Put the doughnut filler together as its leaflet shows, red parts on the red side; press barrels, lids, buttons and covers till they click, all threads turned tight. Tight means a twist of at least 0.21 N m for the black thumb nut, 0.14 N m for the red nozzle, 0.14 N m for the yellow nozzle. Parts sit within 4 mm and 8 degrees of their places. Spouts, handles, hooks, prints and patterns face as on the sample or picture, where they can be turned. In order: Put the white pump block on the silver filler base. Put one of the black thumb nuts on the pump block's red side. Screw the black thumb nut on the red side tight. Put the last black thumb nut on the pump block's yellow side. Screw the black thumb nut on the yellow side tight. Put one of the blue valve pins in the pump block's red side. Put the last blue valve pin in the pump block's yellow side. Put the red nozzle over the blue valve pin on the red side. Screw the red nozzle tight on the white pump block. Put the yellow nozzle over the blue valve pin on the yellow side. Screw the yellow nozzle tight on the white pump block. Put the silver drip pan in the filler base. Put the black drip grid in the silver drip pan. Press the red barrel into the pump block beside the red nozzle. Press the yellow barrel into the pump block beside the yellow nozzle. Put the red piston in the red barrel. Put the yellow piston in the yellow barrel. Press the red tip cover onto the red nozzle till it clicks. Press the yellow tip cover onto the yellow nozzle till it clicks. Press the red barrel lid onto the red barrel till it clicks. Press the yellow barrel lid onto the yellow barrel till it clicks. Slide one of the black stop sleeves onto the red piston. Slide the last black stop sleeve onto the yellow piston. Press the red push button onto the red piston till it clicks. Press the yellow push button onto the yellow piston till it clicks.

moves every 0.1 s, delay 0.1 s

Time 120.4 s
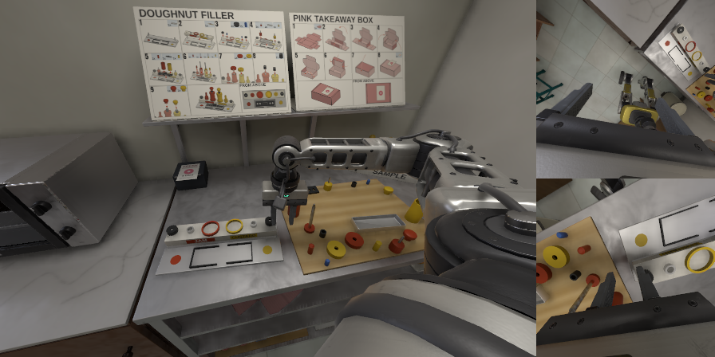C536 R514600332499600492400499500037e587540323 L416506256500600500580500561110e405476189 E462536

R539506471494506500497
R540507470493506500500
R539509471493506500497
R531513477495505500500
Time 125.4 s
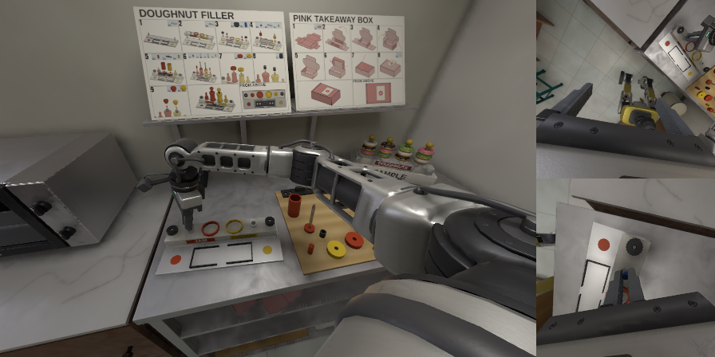C536 R442602335483598487440500580010e523551334 L416506256500600500580500561110e405476189 E462536

hold
R501501500
R501502500
R501504500
R500505500
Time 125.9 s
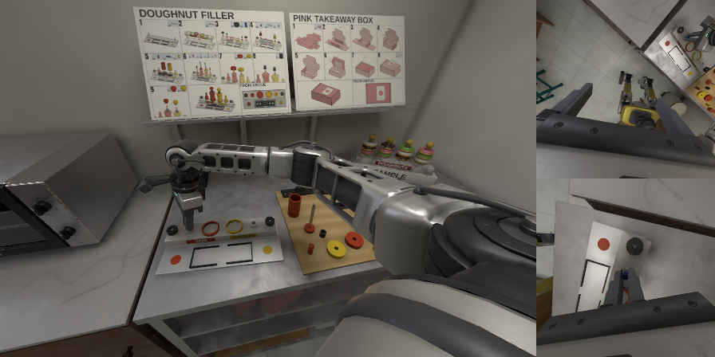C536 R442603335483598487440500580010e523552334 L416506256500600500580500561110e405476189 E462536

R500506500
R500507499
R500508500
R500508500
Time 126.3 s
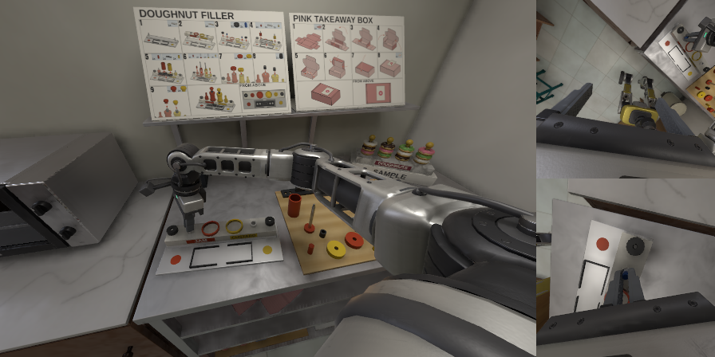C536 R442605335483598487440500580010e523553334 L416506256500600500580500561110e405476189 E462536

R500506500
hold
R500505500
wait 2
R500503500
R500501500
R500500500
R500500500500500500512
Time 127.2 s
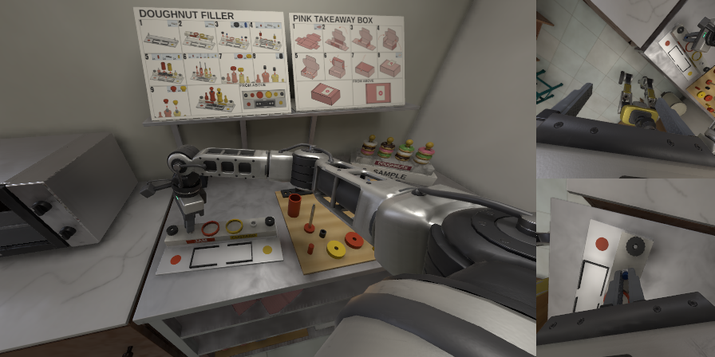C536 R442605335483598487440500580010e523553333 L416506256500600500580500561110e405476189 E462536

hold
hold
hold
R503490501
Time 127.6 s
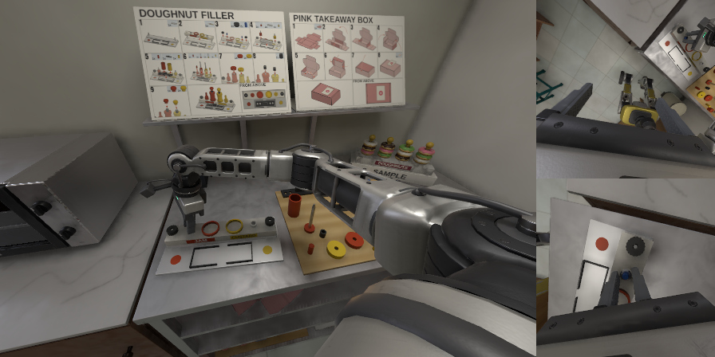C536 R442606335483598487440500580022e523553333 L416506256500600500580500561110e405476189 E462536

R508480503501500499500e507487505
R521479509502499498500
R535484515502498497500
R543489518502498497500
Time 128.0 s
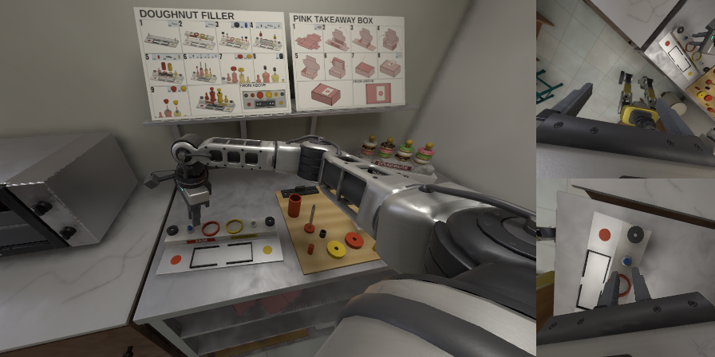C536 R451598338486598489439500579022e530548336 L416506256500600500580500561110e405476189 E462536

R545493519503498496500
R545496519503498496500
R546497519503498496500
R546498519503498496500
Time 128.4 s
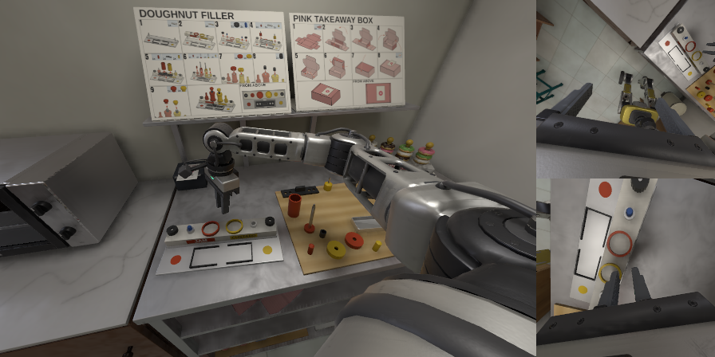C536 R471595347491599494437499578022e547545338 L416506256500600500580500561110e405476189 E462536

R546498519503498496500
R546499519503498496500
R547500519503498496500
R548500520503498496500
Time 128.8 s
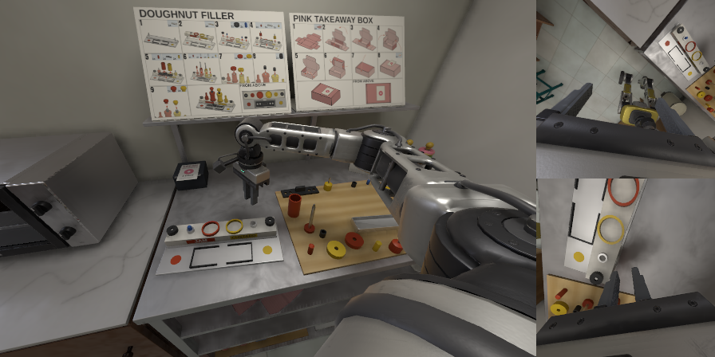C536 R491595355497600498434499576022e562543335 L416506256500600500580500561110e405476189 E462536

R549499521503498496500
R550499521503498496500
R550499521503498496500
R549499521503498497500
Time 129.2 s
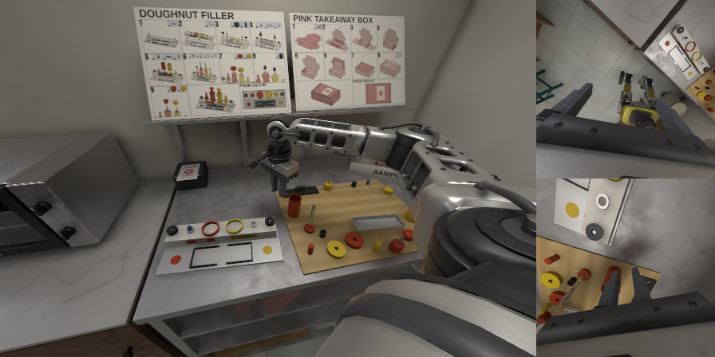C536 R513594364503600503432500573022e576540330 L416506256500600500580500561110e405476189 E462536

R550499521503498497500
R550500521503498496500
R550499521503498496503
R550499521504498496500
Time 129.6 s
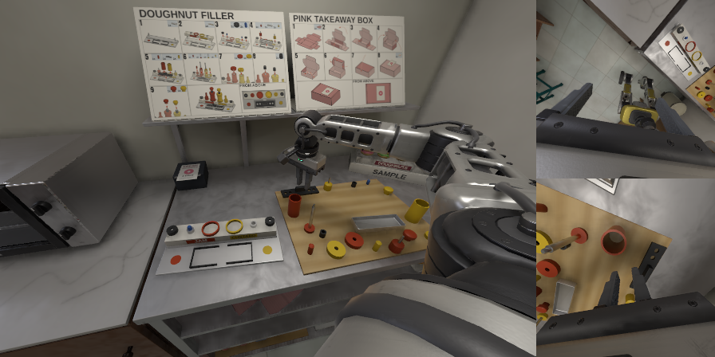C536 R535594373507599507430500571025e587538323 L416506256500600500580500561110e405476189 E462536

R550499521504498496500
R549500521503498497500
R549499521503498497500
R547499520504498497500
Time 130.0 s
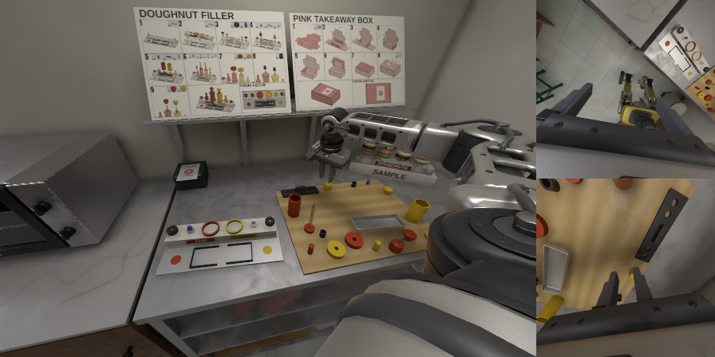C536 R557594382512599512427500569025e594535318 L416506256500600500580500561110e405476189 E462536

R545500519504498496500
R544500519504498496500
R543501519504498497500
R544502518504498497500
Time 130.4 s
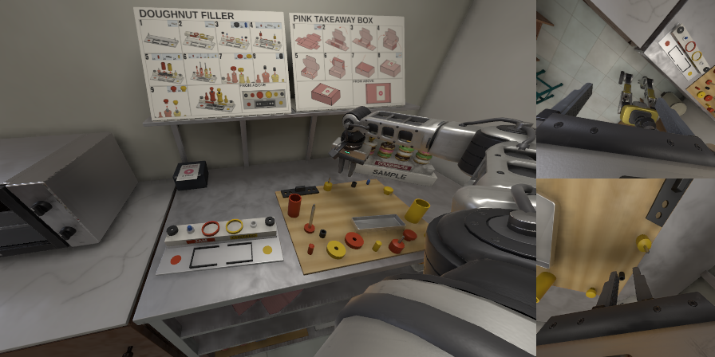C536 R577594391516597518425500567025e597534315 L416506256500600500580500561110e405476189 E462536

R543503518504498497500
R543505518504498497500
R542508518504498497500
R540513518504498497500
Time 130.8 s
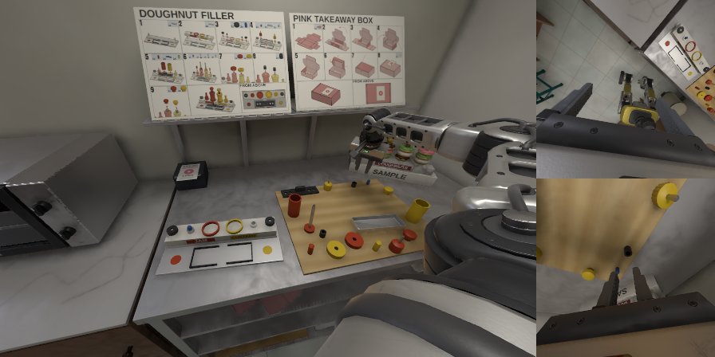C536 R596596399520595524423500564025e597534315 L416506256500600500580500561110e405476189 E462536

R536518516504498496500
R525524511503499497500
R513526506502499498500
R505518503
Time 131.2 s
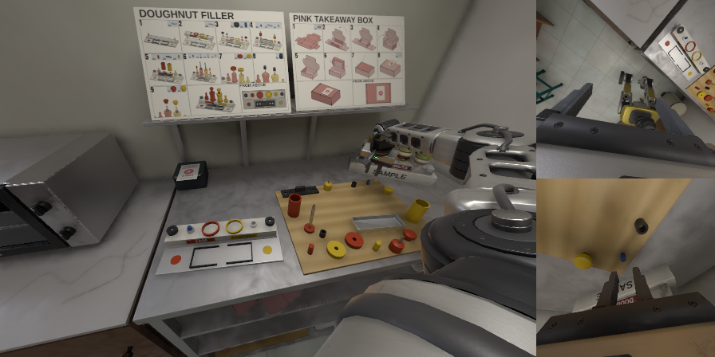C536 R608606404523593529422500562025e594538318 L416506256500600500580500561110e405476189 E462536

R501509500
hold
R499501500
hold
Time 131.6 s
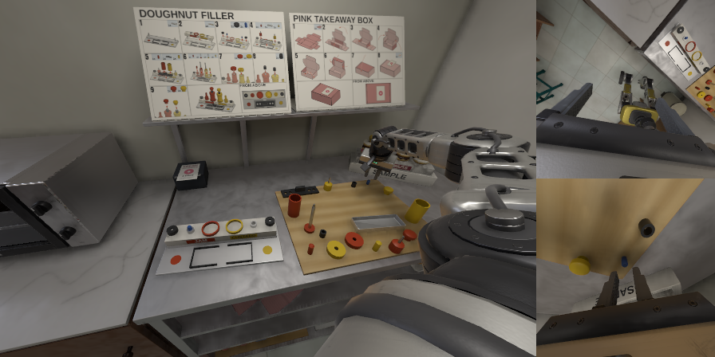C536 R608608404523593529422500562025e593538318 L416506256500600500580500561110e405476189 E462536

hold
R500509500
R500517499
R500516500
R500508500
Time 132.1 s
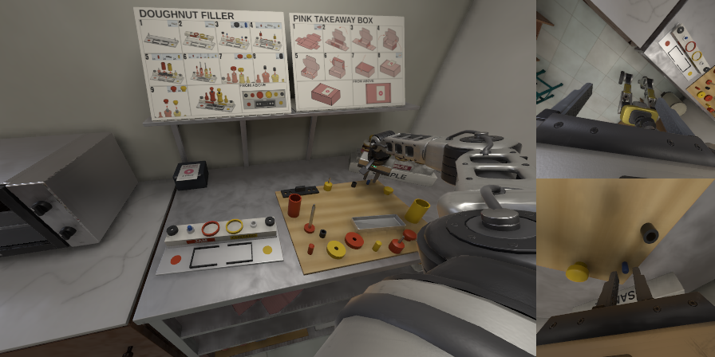C536 R608613404523593529422500562025e592540319 L416506256500600500580500561110e405476189 E462536

hold
hold
R500500500
R500500500500500500475
hold
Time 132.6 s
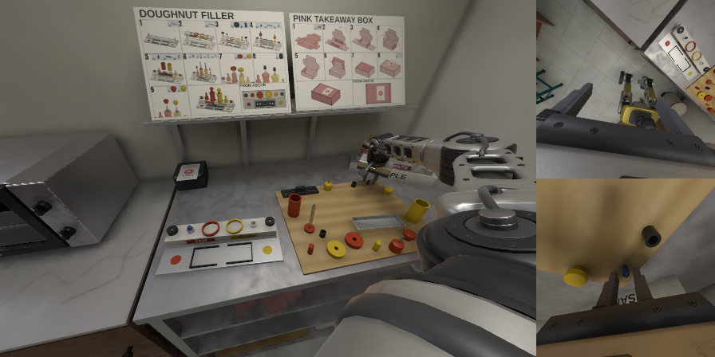C536 R608614404523593529422500562025e592540319 L416506256500600500580500561110e405476189 E462536

hold
hold
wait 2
R500490500
R497479499
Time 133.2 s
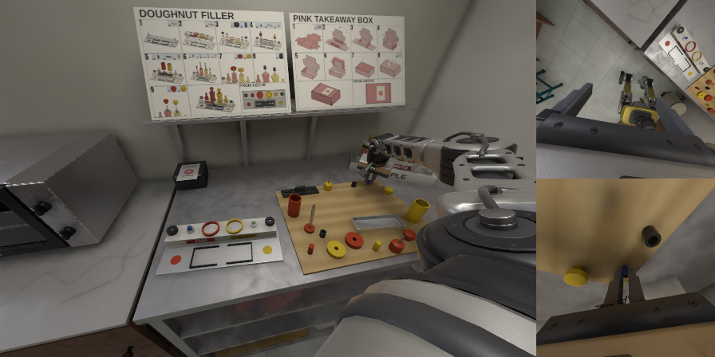C536 R608614403523593529422500562011e592540319 L416506256500600500580500561110e405476189 E462536

R489471494
R479469489
R471473485
R466479482
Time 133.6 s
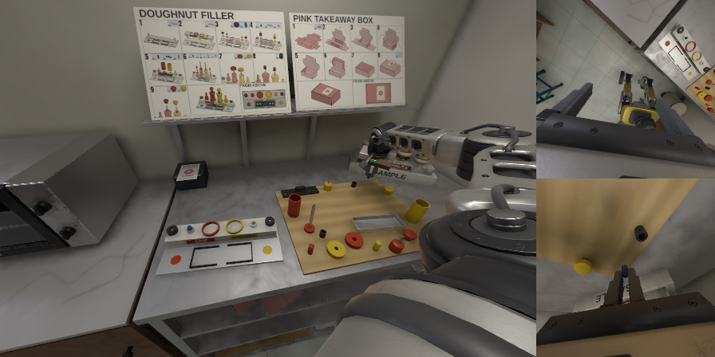C536 R602601400523593529422500562011e598534313 L416506256500600500580500561110e405476189 E462536

R463485480
R462489480
R461493480
R461494479
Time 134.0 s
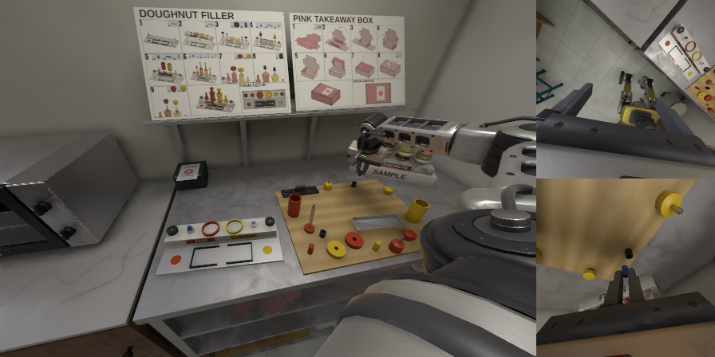C536 R586595392524593529422500562011e601531310 L416506256500600500580500561110e405476189 E462536

R460496479
R460497479
R459498479
R457499478
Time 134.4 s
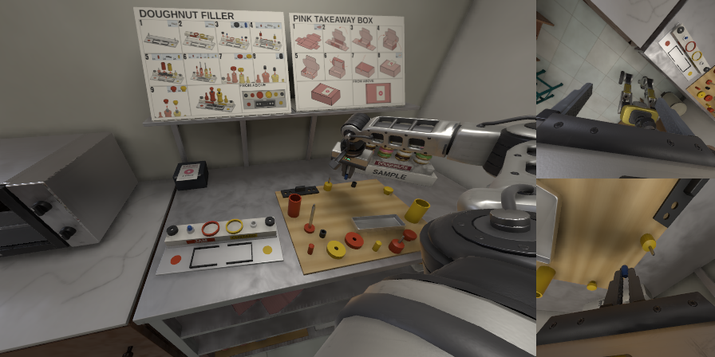C536 R568593382523593529422500562011e600532311 L416506256500600500580500561110e405476189 E462536

R455500476
R454499475
R454499476
R454499476
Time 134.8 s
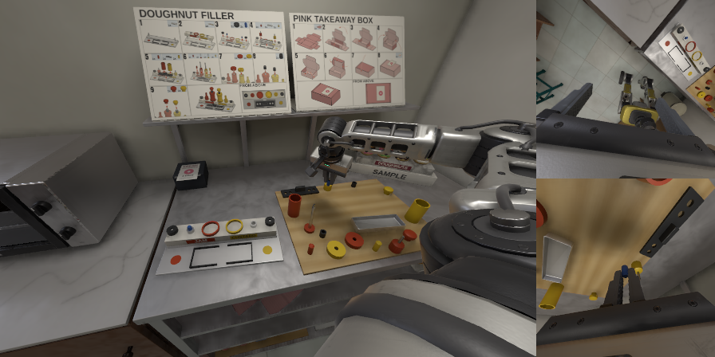C536 R548592372523593529422500562011e594536317 L416506256500600500580500561110e405476189 E462536

R454499476e477511520
R455499477e472510521
R456499477
R458500477
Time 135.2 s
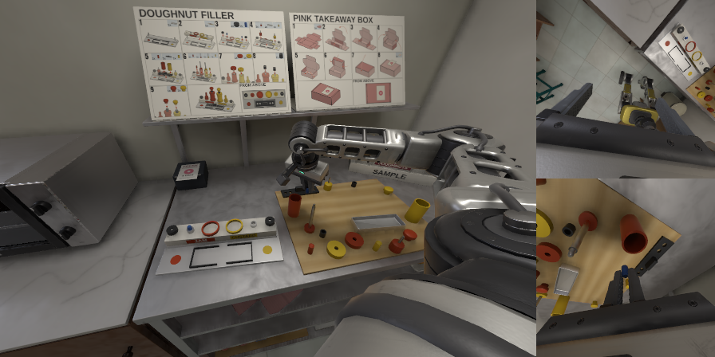C536 R528592362523593529422500562011e583541326 L416506256500600500580500561110e405476189 E462536

R459501478
R458502478
R457503478e461508515
R458503478e459498514
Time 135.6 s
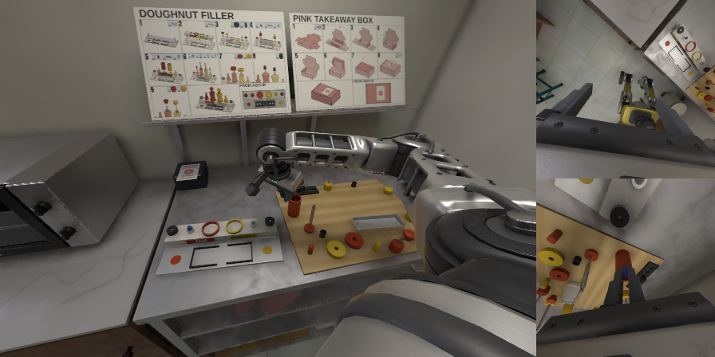C536 R509592352523593529422500562011e566546333 L416506256500600500580500561110e405476189 E462536

R459505478e459489513
R461509479e460486511
R471512485e469492506
R482514491e481499502
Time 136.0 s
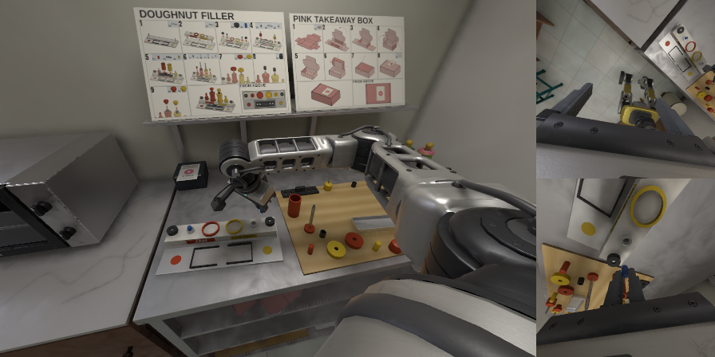C536 R492595343524593529422500562011e549542338 L416506256500600500580500561110e406476189 E462536

R492513495
R497510498
R500507500
R500505500
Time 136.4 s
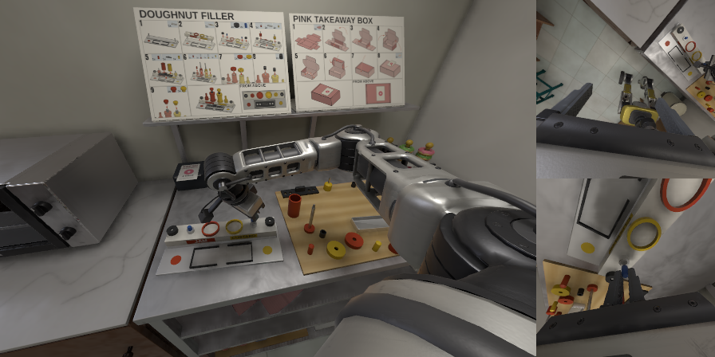C536 R489600341523593529422500562011e547544338 L416506256500600500580500561110e405476189 E462536

R500503500
hold
hold
hold
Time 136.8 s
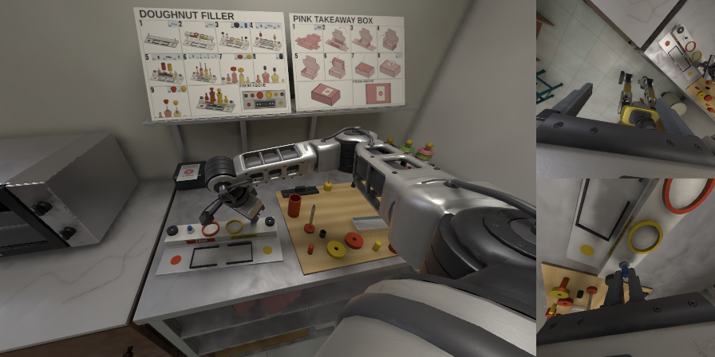C536 R489602341523593529422500562011e547544338 L416506256500600500580500561110e405476189 E462536

R501500501
R501502501
R500505501
R500508500
R500510500
